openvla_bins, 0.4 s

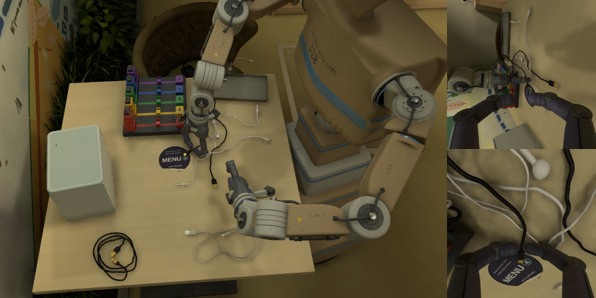R -100 4 1367, -17 67 72, 63 64 -44, 8, tips 0 -13 129, 0 12 130. L 16 68 1166, -24 -43 87, 12 88 47, 16, tips 0 17 130, 0 -16 130. Base. Camera 1124, 1 -57 -82

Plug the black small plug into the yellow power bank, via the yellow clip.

128 128 128 128 128 128 1 128 132 129 128 124 128 128 128 128 128 128 128 33 128 128 128 128 128 128 128 128 128
